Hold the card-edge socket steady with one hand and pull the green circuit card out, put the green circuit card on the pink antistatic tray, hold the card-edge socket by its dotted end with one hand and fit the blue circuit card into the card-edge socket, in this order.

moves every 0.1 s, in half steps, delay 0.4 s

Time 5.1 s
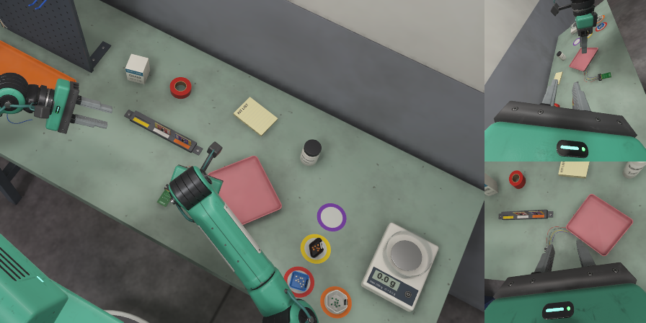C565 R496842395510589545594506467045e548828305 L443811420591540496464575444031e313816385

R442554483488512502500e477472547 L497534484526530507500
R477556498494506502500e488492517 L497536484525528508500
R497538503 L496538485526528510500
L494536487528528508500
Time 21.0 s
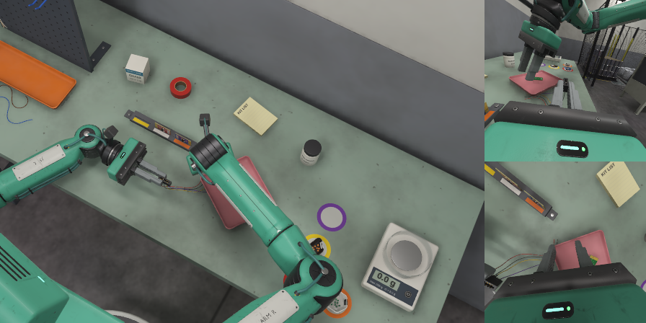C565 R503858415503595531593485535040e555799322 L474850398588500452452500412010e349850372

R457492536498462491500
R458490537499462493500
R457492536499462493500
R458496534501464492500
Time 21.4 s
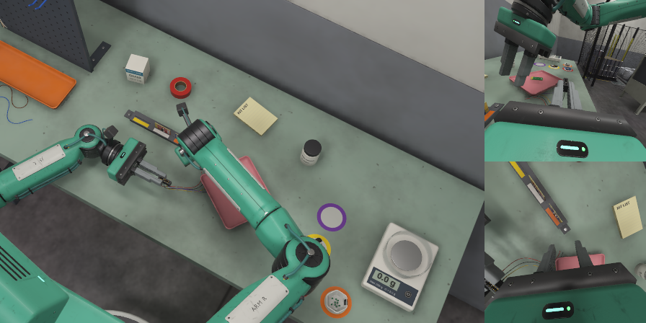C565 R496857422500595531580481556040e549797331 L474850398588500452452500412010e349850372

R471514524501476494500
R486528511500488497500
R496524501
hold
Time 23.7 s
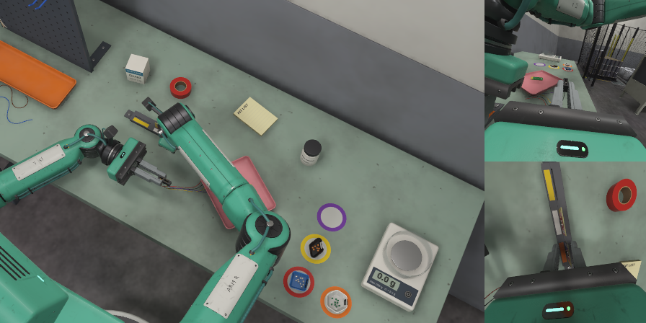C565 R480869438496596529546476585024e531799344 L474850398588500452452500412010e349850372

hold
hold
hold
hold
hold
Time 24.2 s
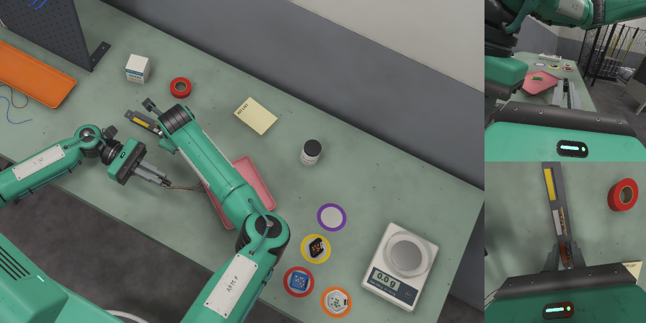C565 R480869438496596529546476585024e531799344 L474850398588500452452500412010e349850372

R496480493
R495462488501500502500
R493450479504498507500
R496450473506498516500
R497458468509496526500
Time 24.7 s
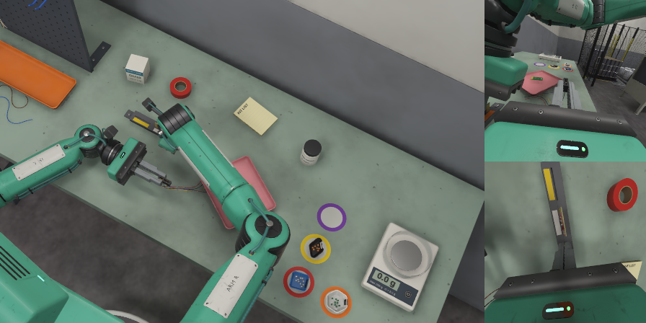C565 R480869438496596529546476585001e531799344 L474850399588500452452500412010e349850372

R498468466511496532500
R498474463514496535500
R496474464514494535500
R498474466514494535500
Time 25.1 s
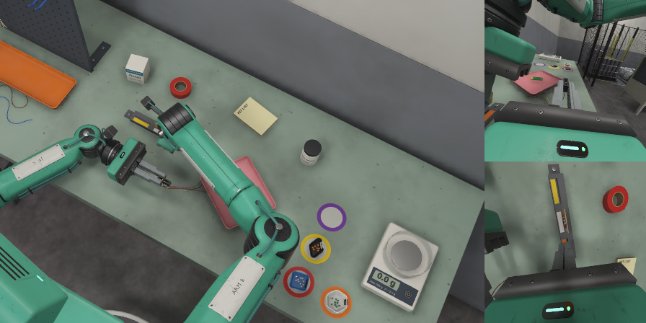C565 R479861435491594531547476585001e537797341 L474850398588500452452500412010e349850372

R496472467515494537500
R496474464515496537500
R498474466514496535500
R496474467514494535500
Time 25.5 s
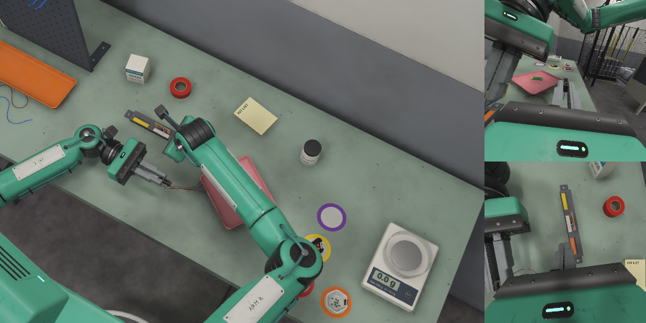C565 R478855428468586539550480585001e548802329 L474850398588500452452500412010e349850372

R496472467514494535500
R498472466514494535500
R499470464514496535500
R499472464514496535500
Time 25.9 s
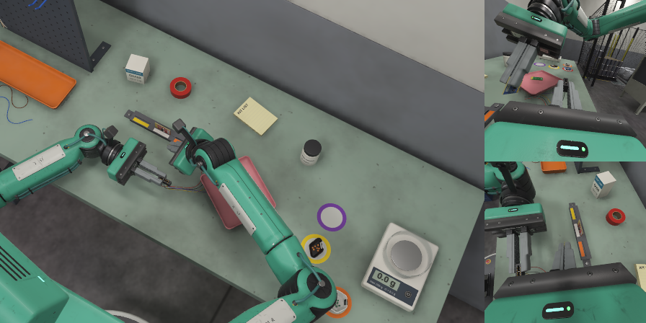C565 R478849421446571546552485584001e555809316 L474850398588500452452500412010e349850372

R499470464515494537500
R500470466515494537500
R500470466514494535500
R499470464514494535500
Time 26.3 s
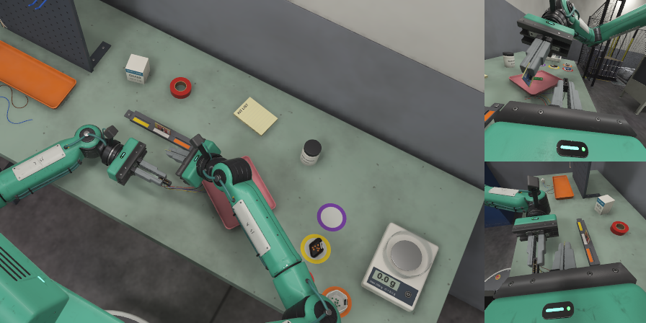C565 R478844415429550550552489585001e558817304 L474850398588500452452500412010e349850372

R501468463515496537500
R501468460515496537500
R501470460515494534500
R498476466514494533500
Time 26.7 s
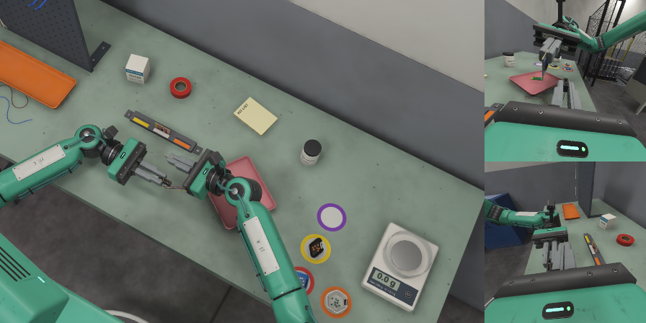C565 R478838408417525551551494586001e554828292 L474850398588500452452500412010e349850372

R494486474511496530500
R487506487507498518500
R483522501
R485520504
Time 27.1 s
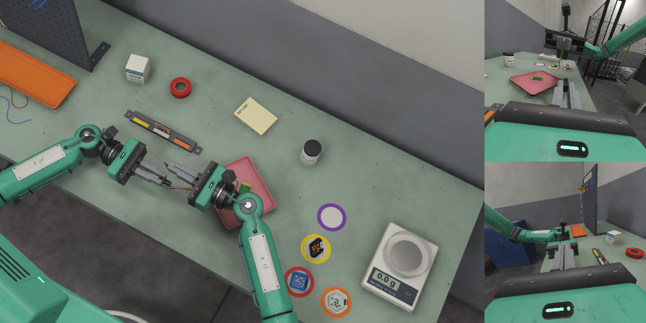C565 R479831400413497549549498587001e547839282 L474850398588500452452500412010e349850372

hold
hold
hold
R499504498501500502500
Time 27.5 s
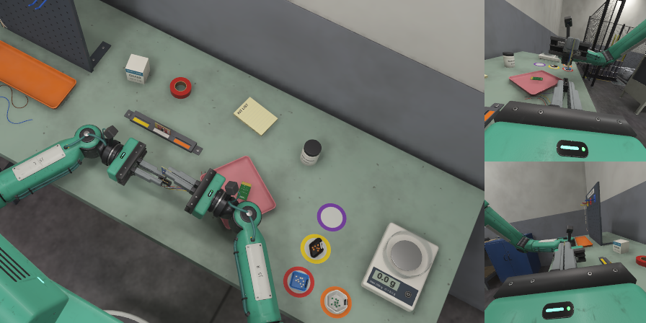C565 R477832397414483548548500588001e539846279 L474850398588500452452500412010e349850372

R496510501
R496514501
R496512501498500501500
R497512500
R499510498
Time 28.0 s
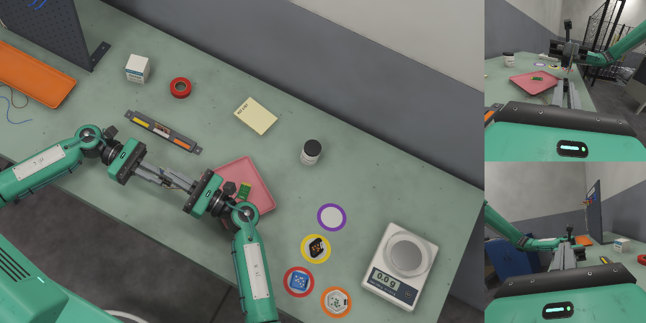C565 R476834397414482547548500588001e537847280 L474850398588500452452500412010e349850372

hold
hold
hold
hold
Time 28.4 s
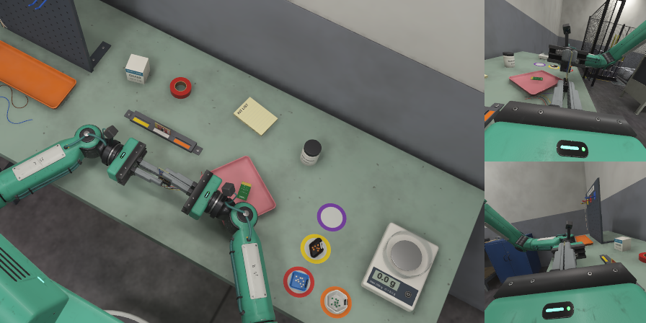C565 R475836398414482547548501588001e536848280 L474850398588500452452500412010e349850372

R497500497
R497502497
R497504497
R499506498
R499506498
R500508497
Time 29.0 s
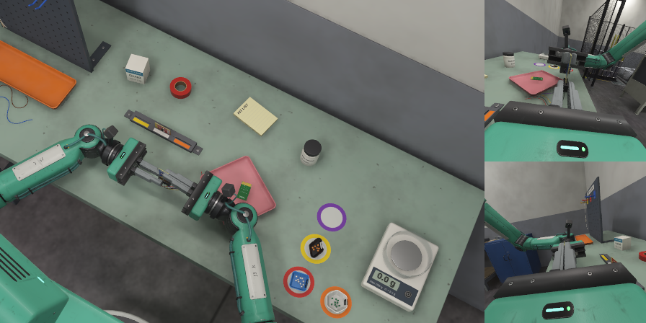C565 R475838398414482547548501588001e535848280 L474850398588500452452500412010e349850372

R500512497
R500514497
R499514498
R499516498
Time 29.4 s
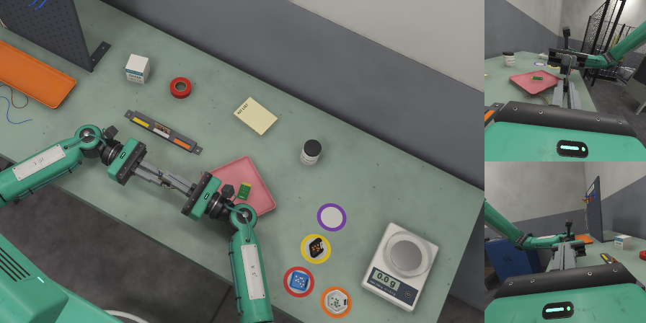C565 R475839398414482547548501588001e535849280 L474850398588500452452500412010e349850372

R499518498
R500518497
R500514497
hold
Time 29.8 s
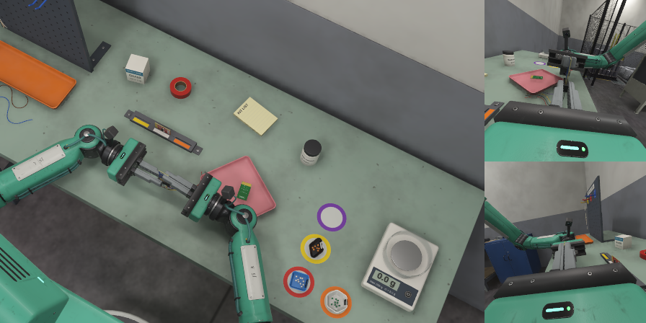C565 R475840398414481547548501588001e534849280 L474851398588501452452500412010e349849372

R499506498e511492504
R499500498
R500496497
R499494496499500496500
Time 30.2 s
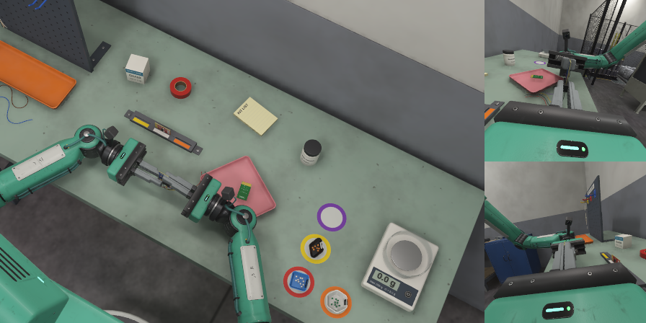C565 R475841398414480547548500588001e533850280 L474851398588502452452500412010e349849372

R499494498
R499494498
hold
hold
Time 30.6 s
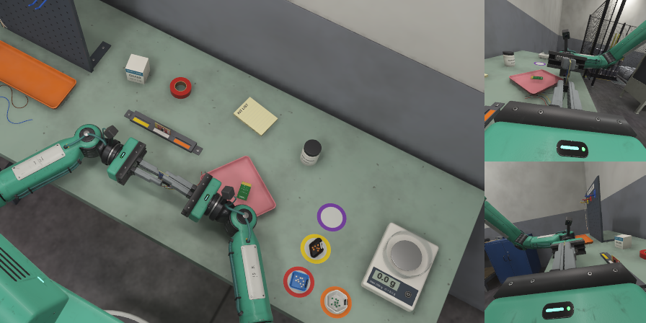C565 R475840398414481547548501588001e535849280 L474850398588501452452500412010e349849372

R499498498500500500523
hold
hold
hold
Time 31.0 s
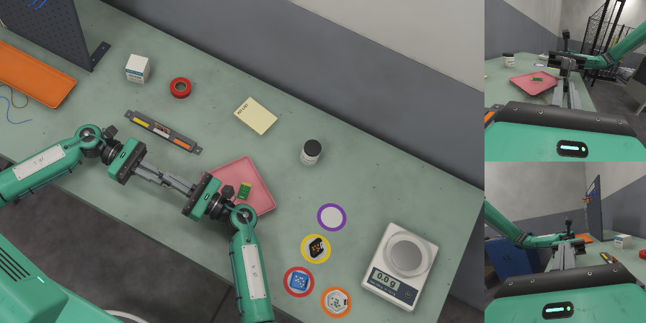C565 R475840398414482547548500588001e536848280 L474849398588499452452500412010e349850372

hold
R500500497
hold
hold
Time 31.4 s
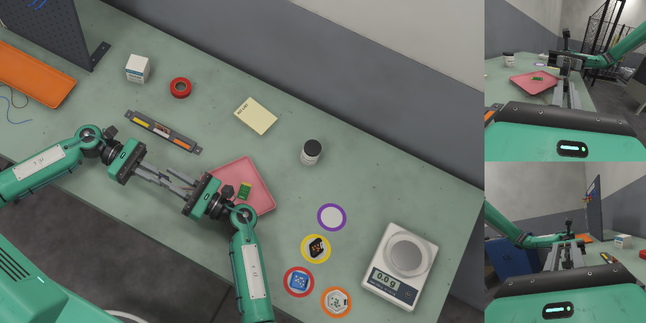C565 R475840398414482547548500588023e536848280 L474850398588500452452500412010e349850372

hold
R517502489
R533504478
R549502465498500494500
R555496457493500488500
R555486450488500479500
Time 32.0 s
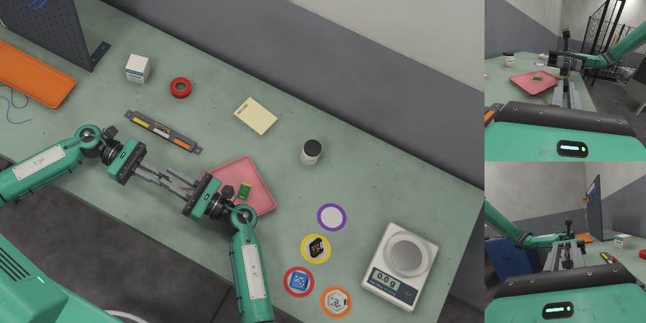C565 R475840398414482547548500588023e536848280 L474850398588500452452500412010e349850372

R549478447484500471500
R545474445485500469500 L500500497509502498500
R544476446485498469500 L500502497519506498500
R545474448483498470500 L500504497526508497500
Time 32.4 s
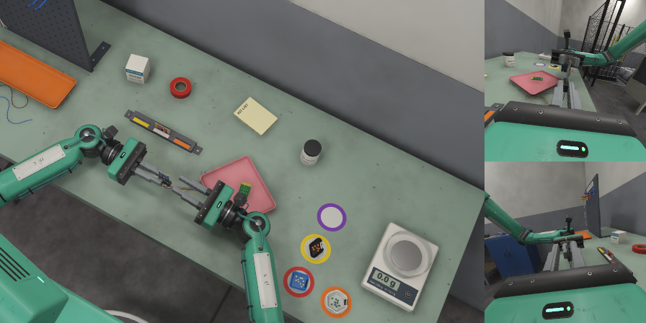C565 R484840392413487548548500588023e542845273 L474850398588500452452500412010e349850372

R543476449483500470500 L500508497533510496500
R537478454486500473500 L499508496536510496500
R528484464489500480500 L499506496536510496500
R515490480494500489500 L499506496536510496500
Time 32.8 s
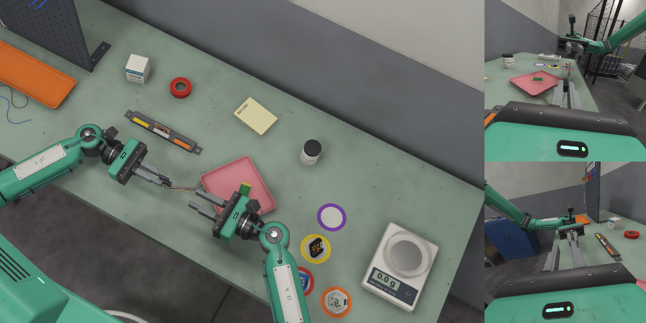C565 R495836381413511548548500588023e558830263 L474850398587502451451506413010e350849373

L499508498536512494500
L499508498536512494500
L500508497536510496500
L500506497536510496500
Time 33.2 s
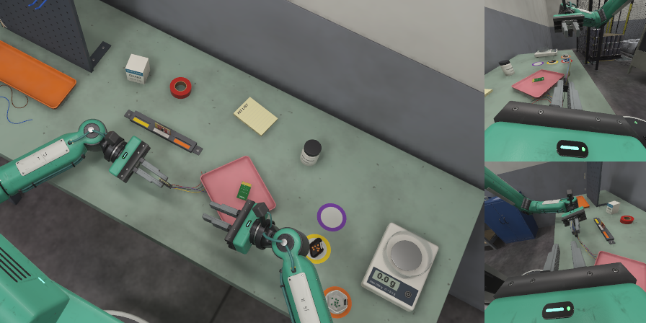C565 R503831371417532546548501588023e569815256 L474852398584512446445528421010e351847376

L499506498536512496500
L499506498537512495500
L500506500536510494500
L500506500535510495500
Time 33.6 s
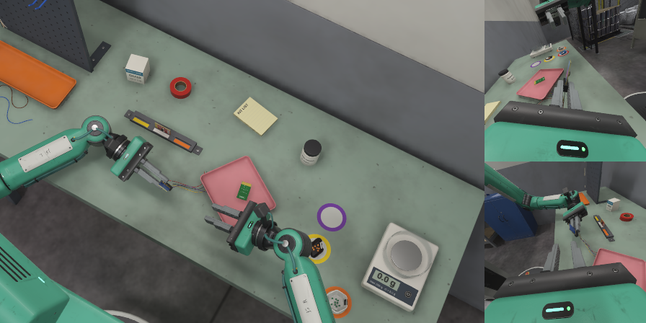C565 R504831371417534545548501588023e569813255 L475854397580524444441549436010e352845379

L499506498535510495500
L499506498536510496500
L500506500536510496500
L501506502537512495500
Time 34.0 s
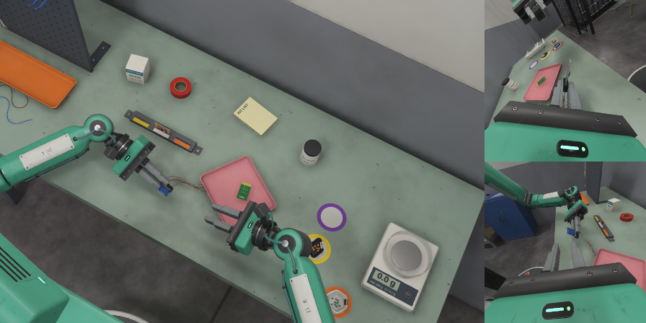C565 R504831371417534545548501588023e569813255 L475856398576535446439566456010e352843382

L500508500536512494500
L500506500535510495500
L500506500535510495500
L501506502536510496500
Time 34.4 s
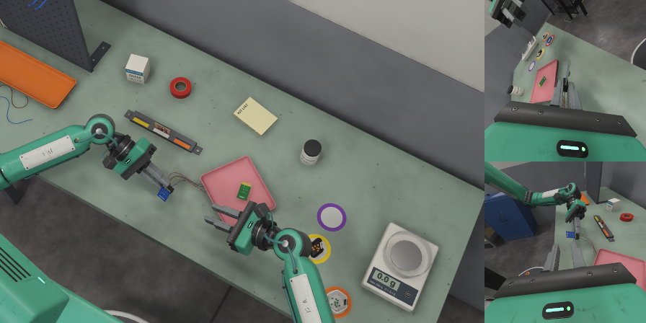C565 R504831371417534545548501588023e569813255 L475857398574547451438576479010e351841385

L501508502535510495500
L500520500527508496500
L499534498519506498500
L497538500
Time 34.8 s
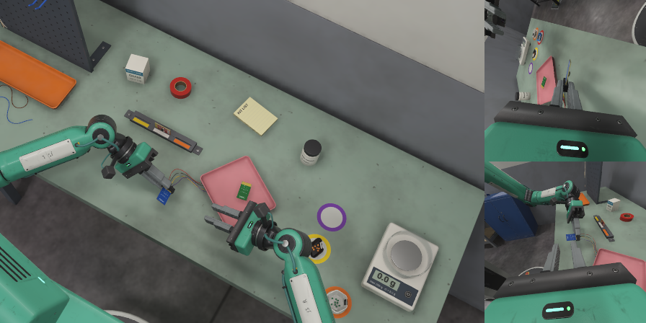C565 R504831371417534545548501588023e569813255 L476859398572556458441580505010e351840386

L497534500
L499520498
L499506498
hold
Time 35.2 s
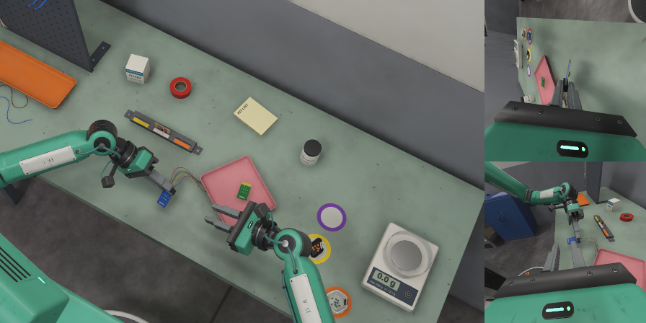C565 R504831371417534545548501588023e569813255 L476863398571561465444579523010e350840386

hold
hold
hold
R496498501
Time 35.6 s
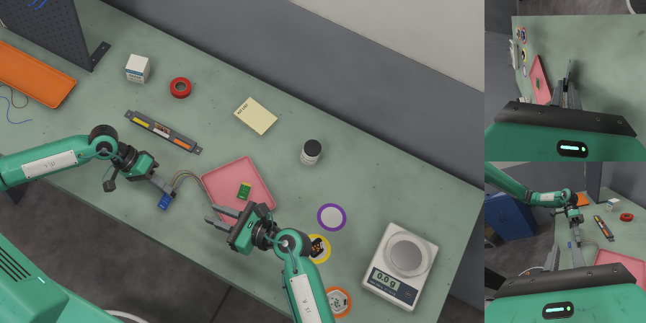C565 R504831371417534545548501588023e569813255 L476869398571562466444579526010e350841385

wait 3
L499500498
L499502498
L499504498
L499504498e505508493
L499504498
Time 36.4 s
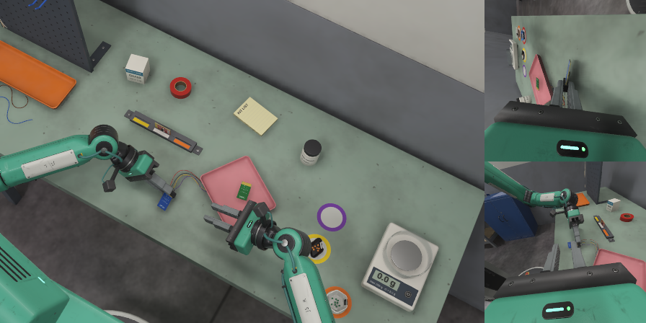C565 R503831371417534545548501588023e569814255 L476869398571562466444579526010e350841385

L499504498
L497504500
L497504500
L499498498
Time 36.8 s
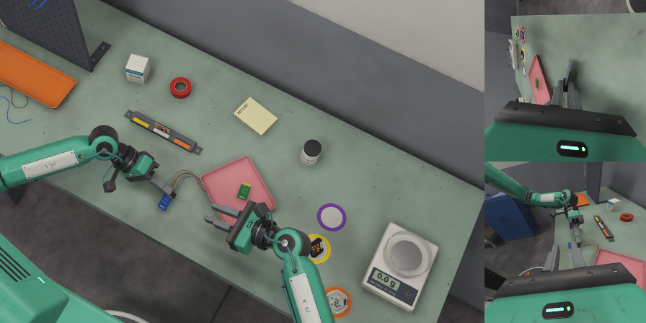C565 R503831371417534545548501588023e569814255 L476869398571562466444579526010e350841384

hold
hold
hold
hold
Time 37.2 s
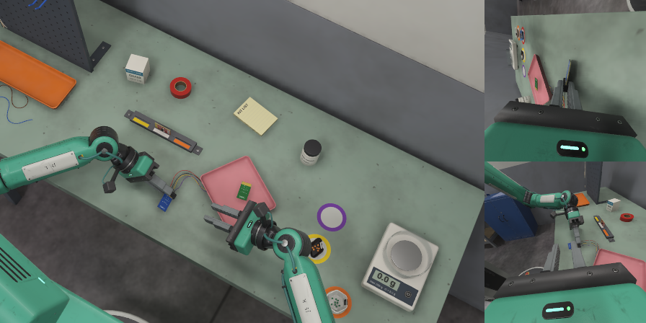C565 R503831371417534545548501588023e569814255 L476870398571561466444579526010e350842384

hold
L497498500500500500510
L497496500500500500507
hold
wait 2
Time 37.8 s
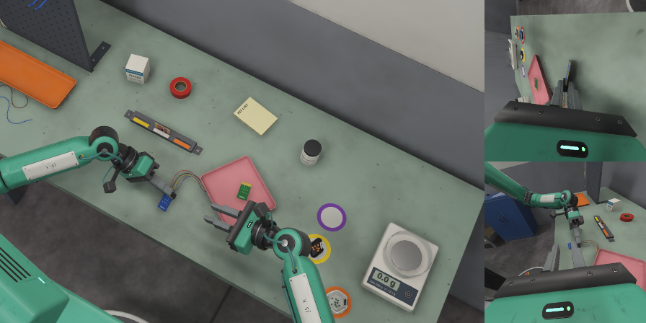C565 R503831371417534545548501588023e569814256 L476870398571562466444579526010e351842384

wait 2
L490498503
L481498508
L473498512
L470494511
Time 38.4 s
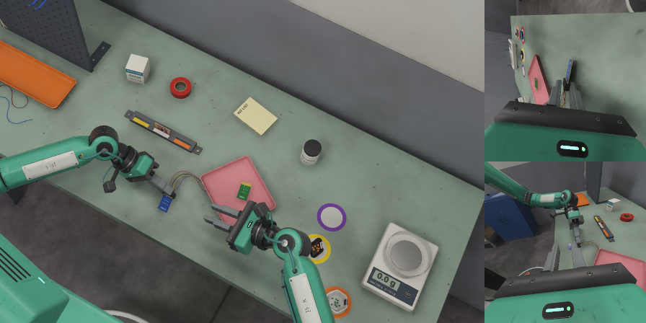C565 R503831371417534545548501588023e569814255 L476870398571562466444579525017e350842384

L467482507497498500500
L464468501494494502500
L459444495489490506500
L456424487485488507500
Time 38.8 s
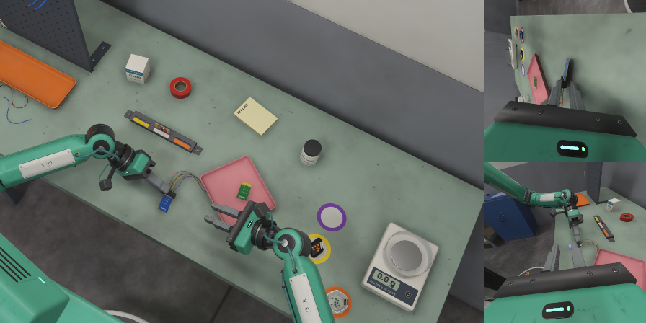C565 R503831371417534545548501588023e569814255 L473870400571562466444579525017e348841384

L456412484482486507500
L458414483482486507500
L464428485485488507500
L473446489488492505500
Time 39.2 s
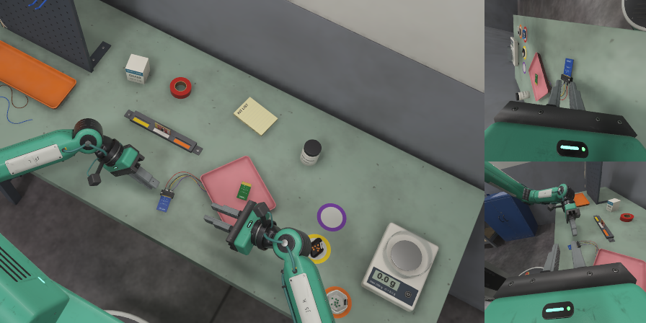C565 R503831371417534545548501588023e569814255 L466863401571562467441578520017e341838385

L484468493
hold
L499498498500500500500
hold
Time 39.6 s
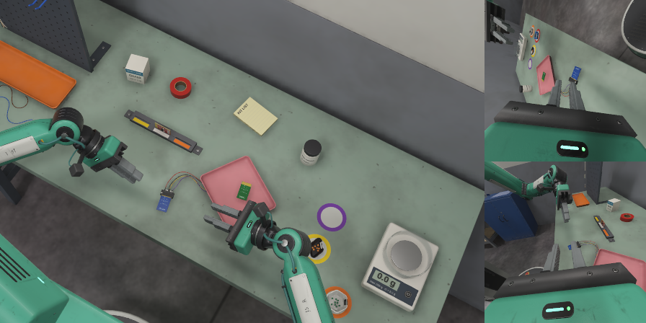C565 R503831371417534545548501588023e569814255 L457846398571562467436576504017e332831387

hold
hold
hold
hold
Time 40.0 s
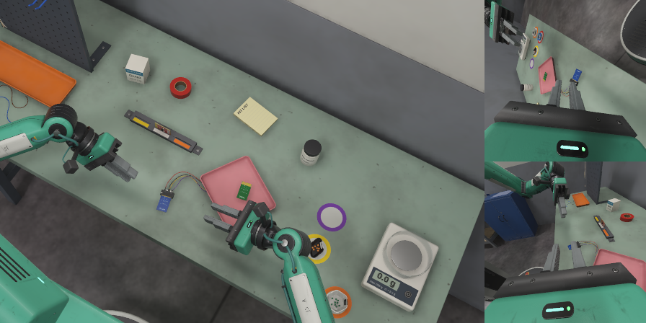C565 R503831371417534545548501588023e569814256 L455842397571562466435576501017e330829388

hold
hold
hold
hold
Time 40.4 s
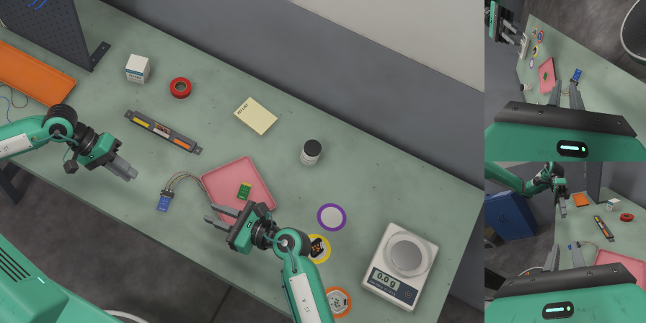C565 R503831371417534545548501588023e569814256 L455843397571562466435576501017e330829388

hold
hold
hold
hold
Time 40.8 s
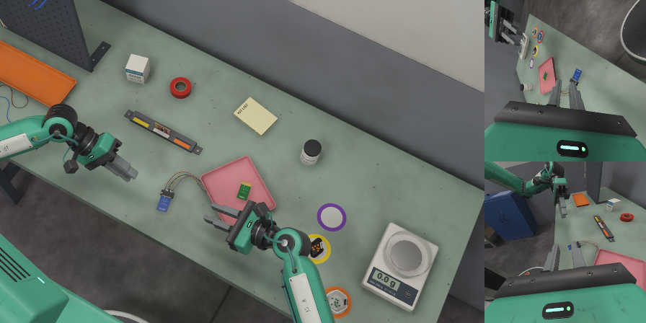C565 R503831371417534545548501588023e569814256 L455843397571562466435576501017e330829388

done
